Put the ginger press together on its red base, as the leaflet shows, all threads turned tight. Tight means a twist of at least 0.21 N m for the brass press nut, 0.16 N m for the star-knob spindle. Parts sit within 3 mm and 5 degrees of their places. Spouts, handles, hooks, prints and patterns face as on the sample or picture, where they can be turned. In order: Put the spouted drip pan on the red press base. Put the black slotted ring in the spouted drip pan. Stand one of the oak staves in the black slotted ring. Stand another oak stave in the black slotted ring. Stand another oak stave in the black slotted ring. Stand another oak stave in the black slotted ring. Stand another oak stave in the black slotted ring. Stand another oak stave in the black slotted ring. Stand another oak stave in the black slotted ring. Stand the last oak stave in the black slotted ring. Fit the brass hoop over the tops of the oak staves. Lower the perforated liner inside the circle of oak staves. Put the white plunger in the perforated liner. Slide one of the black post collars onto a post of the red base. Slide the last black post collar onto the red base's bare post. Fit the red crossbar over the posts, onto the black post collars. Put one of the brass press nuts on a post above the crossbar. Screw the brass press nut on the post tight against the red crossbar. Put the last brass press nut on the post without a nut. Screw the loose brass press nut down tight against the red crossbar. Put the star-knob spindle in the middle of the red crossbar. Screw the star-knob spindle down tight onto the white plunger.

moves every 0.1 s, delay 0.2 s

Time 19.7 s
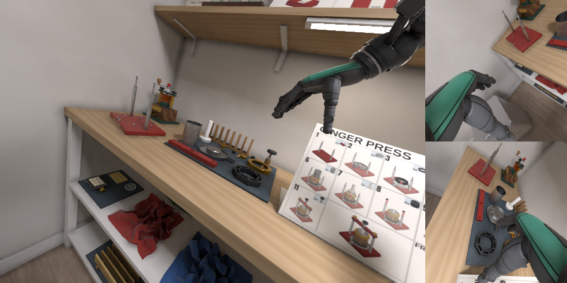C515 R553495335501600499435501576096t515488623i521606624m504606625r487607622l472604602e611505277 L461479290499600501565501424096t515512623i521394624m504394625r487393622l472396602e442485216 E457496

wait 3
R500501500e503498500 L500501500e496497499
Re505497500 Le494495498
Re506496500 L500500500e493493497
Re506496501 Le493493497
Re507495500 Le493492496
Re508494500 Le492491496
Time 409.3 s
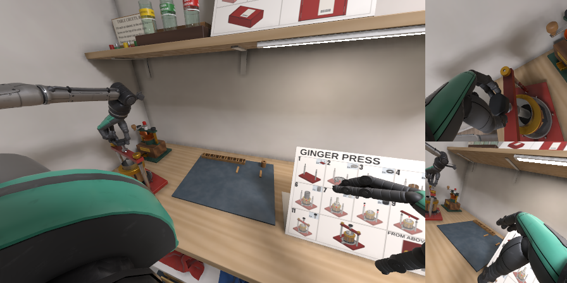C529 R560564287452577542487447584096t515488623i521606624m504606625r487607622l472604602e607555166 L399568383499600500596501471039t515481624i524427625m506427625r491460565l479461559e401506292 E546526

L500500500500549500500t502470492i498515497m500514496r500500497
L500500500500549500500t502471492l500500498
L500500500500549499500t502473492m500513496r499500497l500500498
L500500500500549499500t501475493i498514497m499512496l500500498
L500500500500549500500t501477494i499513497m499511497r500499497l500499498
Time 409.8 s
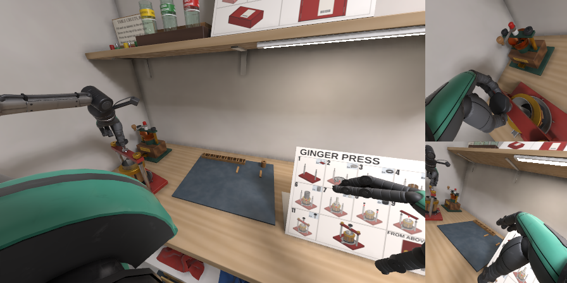C529 R560564287452577542487447584096t515488623i521606624m504606625r487607622l472604602e607555167 L399568383499600499544500410038t516479624i524427625m506427625r491460561l479461555e393513277 E546526

L500500500500549500500t501479495i499512498r500499498l500499498
L500500500500550499500t501480495m500510497r500499498
L500500500500550499500i498511498r500499499l500499499
L500500500500549500500t501481496
L500500500501549501500m501509498r500499499l500499499
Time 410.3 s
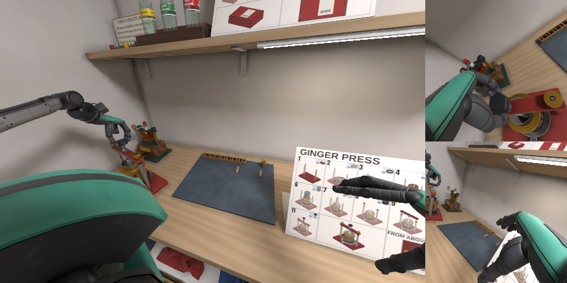C529 R560564287452577542487447584096t515488623i521606624m504606625r487607622l472604602e607555167 L399568383500600499458499409038t515479624i524427626m505427625r490459557l479460552e390531282 E546526

L500500500501549501500
L500500500500546500500t500488498i500507499m500506499
L500500500499538500500t500498500i500501500m499501500
L500500500499522501500t500501500i500499500m499499500r500500501l500501501
L500500499500497501500t500501500i499498500m500498500
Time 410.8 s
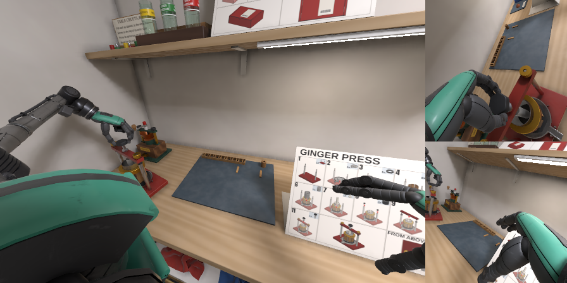C529 R560564287452577542487447584096t515488623i521606624m504606625r487607622l472604602e607555167 L399568384500600500404500472039t515480625i524427626m506427626r490458556l478459551e398535305 E546526

L499500499500474501500t499501500i500497500m500497500
L499499499500457501500t500501500i500497500m500497500
L499499499500448501500t500504500i500495500m500495500r500500502l501500502
L500500499500445500500i500497500m501497500r500502503
L501500500501445500500t500502500r500501506l501501505
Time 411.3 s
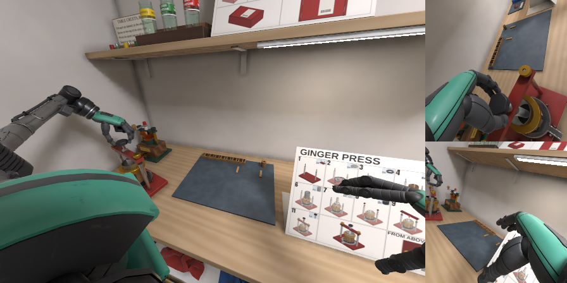C529 R560564287452577542487447584096t515488623i521606624m504606625r487607622l472604602e607555167 L399568384498600499418498443045t515483625i523423626m505424626r490458557l478460552e392534291 E546526

L501500500501447500500
L500499500501449500500r500500504l500501502
L500499500501450500500l500500502
L501500500501451500500r500500502e511465500
L501500500501450500500l500500502e510479512
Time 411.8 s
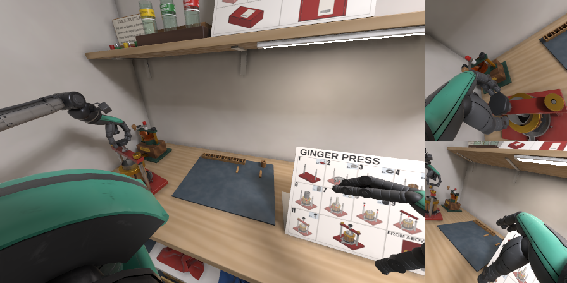C529 R560564287452577542487447584096t515488623i521606624m504606625r487607622l472604602e607555167 L399568383499600499499499400050t515486625i523421626m506421626r491460564l479461557e391517275 E546526

L500499501500446500500t500498500i500502500m500502500l500500502
L500500501500444500500t500495500i500505500m500506500e514487534
L500500501500445500500
L500500500500452500500t500495500i500506500m500506500
L500500500500462500500t500497499i500502499m500502499
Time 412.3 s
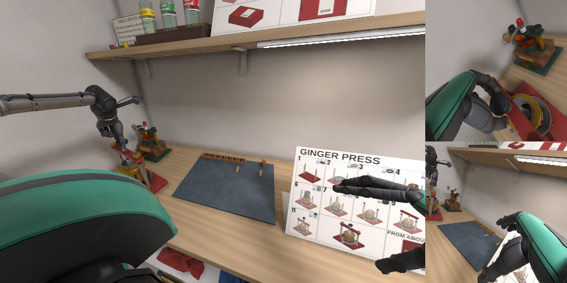C529 R560563287452577542487447584096t515488623i521606624m504606625r487607622l472604602e607555167 L399568383500600500580500441044t515483625i523424626m506425626r491460565l479461560e398509288 E546526

L500501499499478500500t501486497i500506499m500507498r499500499l500500498
L500500499499491500500t502475494i499511498m499512496r500500497
L500500499t503470491i499514497m499514495l501500497
Lr500500497
L500500500500501500500t503470491i498515496m500515495r500500497l501499497
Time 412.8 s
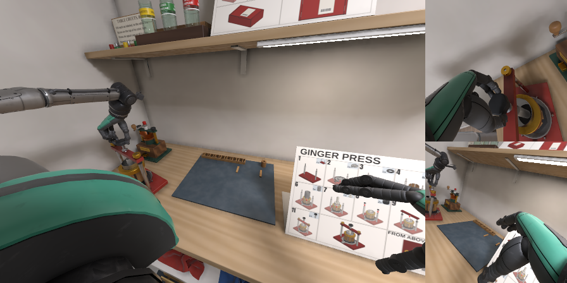C529 R560563287452577542487447584096t515488623i521606624m504606625r487607622l472604602e607555167 L399568383499600500599501483038t515480624i524427625m506427625r490460564l478461558e401509297 E546526

L500500500500510500500t503471492
L500499500500523500500t503473493i498514497m500514496r500500497l500500498
L500499500500537500500t502475493i499512497m500513496r500500497l500500498
L500500500500548500500t501478495i499511498m500511497l500500498
L500500500500554499500t501480495i499510498m500510497r500499498l500499498
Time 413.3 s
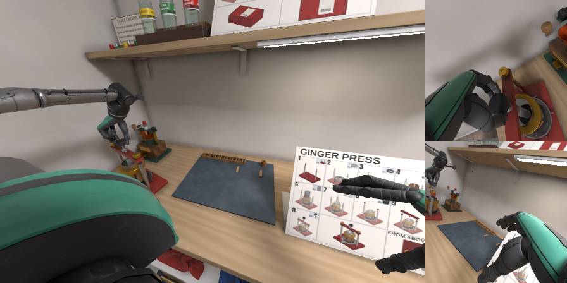C529 R560563287452577542487447584096t515488623i521606624m504606625r487607622l472604602e607555167 L399568383499600500592501461037t516480624i524428625m506428625r490460560l479460554e398508289 E546526

L500500500500555499500t501481496i499509498l500499498
L500500500500553500500t501482496m500509497
L500500500500550500500r499499499l500499499
L500500500500549500500t501481496m500510497
L500500500500550500500t501479495i499510498m500511497r499499499
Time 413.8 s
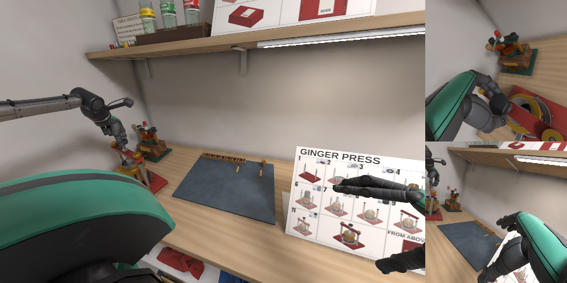C529 R560563287452577542487447584096t515488623i521606624m504606625r487607622l472604602e607555167 L399568383499600500522500402038t516480624i524427625m506428625r491459557l478459551e391518275 E546526

L500500500500551500500t501477495i499511498r500499499
L500500500500553500500
L500500500500555500500r500499499
L500500500500556500500t500479495
L500500500500552500500t500487498i499507499m500507498
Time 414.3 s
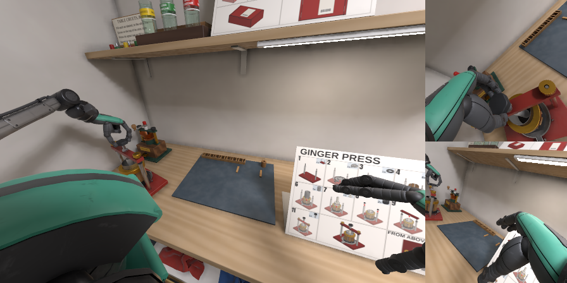C529 R560563287452577542487447584096t515488623i521606624m504606625r487607622l472604602e607555167 L399568384499600499436499423038t516480624i524427625m506427625r490458556l478458551e391534289 E546526

L501500500500543500500t500498500i500501500m500501500
L500500499500526501500t500501500i500499500m500499500
L500500499500501501500t500501500i500498500m500498500
L499500499500479501500t500501500i500497500m500497500
L499500499500463501500t500501500i500497500m500497500
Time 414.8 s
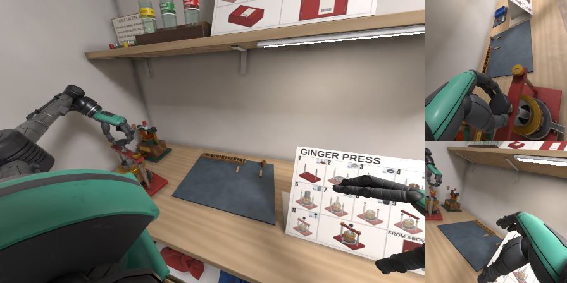C529 R560563287452577542487447584096t515488623i521606624m504606625r487607622l472604602e607555166 L399568383499600500401499483041t516482625i524426626m506427626r490457556l478458551e398535305 E546526

L499500499500454501500t500504500i500496500m500495500r500501502l500501502
L500500499500451500500r500501504l500501503
L500499499500450500500t499502500r500502507l501503504
L500499500501451500500l501501505
L500499500501451500500r500500504
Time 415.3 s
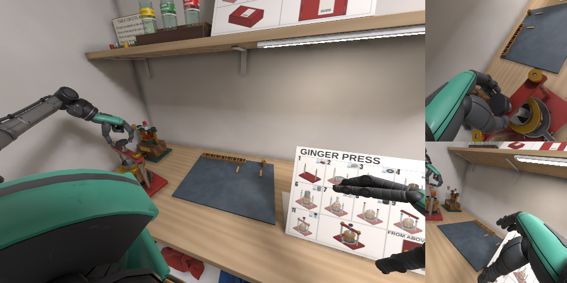C529 R560563287452577542487447584096t515488623i521606624m504606625r487607622l472604602e607555167 L399568383499600499437498422050t516486625i524422626m506421626r490458559l478459553e390532284 E546526

L500500500501451500500r500500502l500500503
L501500500501451500500r500500502
L501500500500452500500r500500502l500500502e512463504
L501499501500452500500r500500502
L500499501501451500500
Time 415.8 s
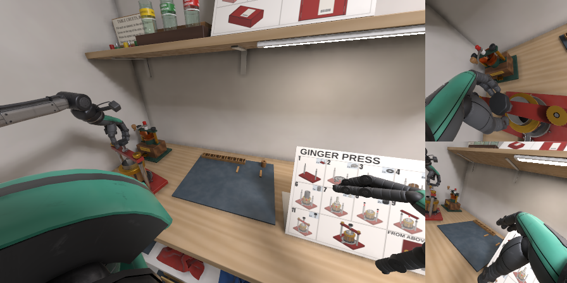C529 R560563287452577542487447584096t515488623i521606624m504606625r487607622l472604602e607555167 L399568383499600500520500402050t515486625i524421626m506421626r490459564l478461558e393513276 E546526

L500500501501451500500t500495500i499505500m500505500r500501501
L500500500500451500500
L500500500500454500500t500495500i500505500m500506500
L500500500500462500500t500495500i500505500m500506500
L500501500500477500500t500496499i500502499m500502499
